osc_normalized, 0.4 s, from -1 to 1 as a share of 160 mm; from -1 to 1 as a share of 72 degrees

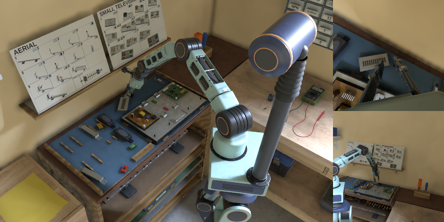R 575 -503 87, 44 -25 -86, 10 -94 33, 35. Base. Camera 173 936 1299, 9 -73 -68, -99 -14 1

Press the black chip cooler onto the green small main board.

[-0.010, -0.248, -0.017, 0.200, -0.122, -0.165, 0.50, 0.000, 0.000, 0.000]
